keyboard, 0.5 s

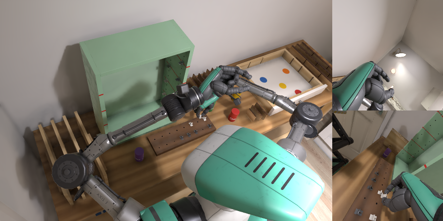R 268 1027 711, -5 100 -6, -92 -7 -38, 2, tips 15 34 124, 16 58 126, 7 44 69, -10 40 61, -21 40 55. L 285 551 503, 97 -11 -20, -16 30 -94, 9, tips 15 -30 124, 15 -65 125, 7 -43 74, -10 -40 66, -22 -39 59. Base. Camera 1126, 8 81 57, 99 -10 0

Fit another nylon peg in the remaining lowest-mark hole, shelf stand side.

R> a43 r21 s65 k14 e15 j2 x2
